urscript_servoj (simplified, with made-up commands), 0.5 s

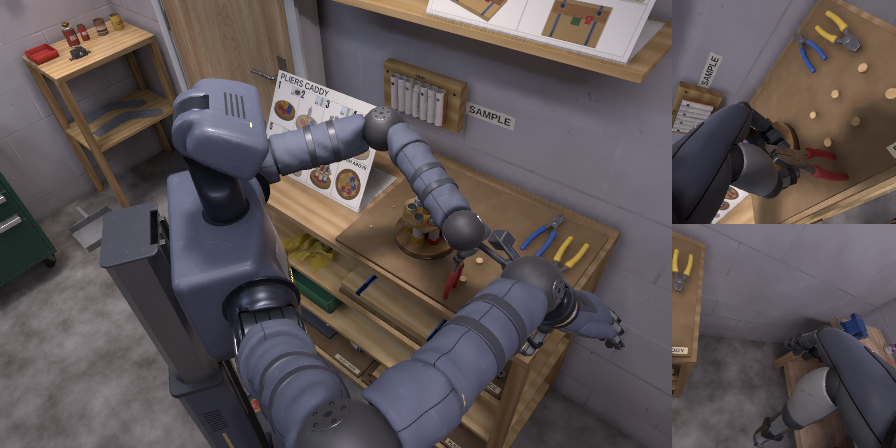R joints -11 127 18 114 100 -49 42, 505 -328 307, 0 0 -100, 100 0 0, 96, tips 15 -12 123, 21 106 124, 4 106 125, -13 107 122, -28 104 102. L joints 96 -1 -97 86 70 -115 109, 501 -10 163, -17 26 -95, -83 -55 0, 9, tips 15 -30 124, 15 -64 125, 6 -45 63, -10 -43 56, -22 -42 51. Torso joints 714. Base. Camera 113 -656 1004, 13 70 -70, 96 -27 -9
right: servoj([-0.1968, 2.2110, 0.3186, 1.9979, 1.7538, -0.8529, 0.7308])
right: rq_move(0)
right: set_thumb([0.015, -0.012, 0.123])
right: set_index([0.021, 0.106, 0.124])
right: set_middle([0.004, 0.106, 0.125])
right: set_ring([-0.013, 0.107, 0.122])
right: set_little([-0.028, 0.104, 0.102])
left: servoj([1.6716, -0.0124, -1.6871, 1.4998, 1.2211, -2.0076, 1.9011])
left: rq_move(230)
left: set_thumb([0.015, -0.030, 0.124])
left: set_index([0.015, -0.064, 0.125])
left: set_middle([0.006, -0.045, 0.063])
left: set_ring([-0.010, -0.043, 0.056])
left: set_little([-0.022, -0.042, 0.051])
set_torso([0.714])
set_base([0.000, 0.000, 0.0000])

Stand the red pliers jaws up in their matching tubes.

right: servoj([-0.2002, 2.2125, 0.3179, 2.0001, 1.7504, -0.8494, 0.7352])
left: servoj([1.7941, 0.0032, -1.7601, 1.5413, 1.3567, -1.9486, 1.9218])
left: rq_move(255)
left: set_thumb([0.016, -0.040, 0.122])
left: set_index([0.017, -0.055, 0.122])
left: set_little([-0.021, -0.042, 0.052])
set_base([0.000, 0.000, -0.0002])
